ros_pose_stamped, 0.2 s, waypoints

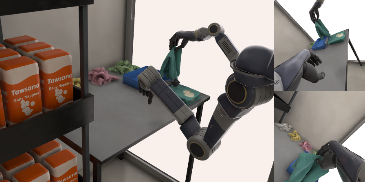R 706 -251 1067, 45 14 -88, 84 26 47, 1, tips 16 42 123, 22 58 126, 4 58 126, -13 51 121, -27 54 109. L 554 78 950, 19 -20 -96, -65 71 -28, 31, tips 15 -24 125, 21 -70 126, 4 -70 125, -12 -71 122, -28 -73 109. Base. Camera -228 987 1560, 62 -65 -44, -70 -71 6
right_pose: {position: {x: 0.7055, y: -0.2506, z: 1.0669}, orientation: {x: 0.575, y: 0.782, z: 0.195, w: 0.142}}
right_gripper: {position: 0.0011}
right_thumb: {thumb_x: 0.0155, thumb_y: 0.0418, thumb_z: 0.1230}
right_index: {index_x: 0.0219, index_y: 0.0578, index_z: 0.1256}
right_middle: {middle_x: 0.0037, middle_y: 0.0579, middle_z: 0.1256}
right_ring: {ring_x: -0.0129, ring_y: 0.0514, ring_z: 0.1213}
right_little: {little_x: -0.0272, little_y: 0.0537, little_z: 0.1092}
left_pose: {position: {x: 0.5539, y: 0.0779, z: 0.9500}, orientation: {x: -0.359, y: 0.923, z: -0.130, w: 0.053}}
left_gripper: {position: 0.0308}
left_thumb: {thumb_x: 0.0147, thumb_y: -0.0243, thumb_z: 0.1246}
left_index: {index_x: 0.0210, index_y: -0.0700, index_z: 0.1256}
left_middle: {middle_x: 0.0042, middle_y: -0.0702, middle_z: 0.1253}
left_ring: {ring_x: -0.0124, ring_y: -0.0707, ring_z: 0.1220}
left_little: {little_x: -0.0276, little_y: -0.0727, little_z: 0.1093}
base: {forward: 0.0000, left: 0.0000, turn_left: 0.000}

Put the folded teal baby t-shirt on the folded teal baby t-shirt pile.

right_pose: {position: {x: 0.7324, y: -0.2647, z: 1.0641}, orientation: {x: 0.625, y: 0.736, z: 0.197, w: 0.168}}
right_gripper: {position: 0.0000}
right_thumb: {thumb_x: 0.0164, thumb_y: 0.0535, thumb_z: 0.1188}
right_index: {index_x: 0.0199, index_y: 0.0479, index_z: 0.1216}
right_middle: {middle_x: 0.0042, middle_y: 0.0532, middle_z: 0.1234}
right_ring: {ring_x: -0.0129, ring_y: 0.0510, ring_z: 0.1211}
right_little: {little_x: -0.0271, little_y: 0.0537, little_z: 0.1093}
left_pose: {position: {x: 0.5755, y: 0.0694, z: 0.9553}, orientation: {x: -0.331, y: 0.934, z: -0.127, w: 0.047}}
left_gripper: {position: 0.0312}
left_thumb: {thumb_x: 0.0149, thumb_y: -0.0248, thumb_z: 0.1249}
left_index: {index_x: 0.0209, index_y: -0.0703, index_z: 0.1256}
left_middle: {middle_x: 0.0043, middle_y: -0.0702, middle_z: 0.1252}
left_ring: {ring_x: -0.0124, ring_y: -0.0708, ring_z: 0.1219}
left_little: {little_x: -0.0276, little_y: -0.0729, little_z: 0.1093}
base: {forward: -0.0001, left: 0.0000, turn_left: 0.000}
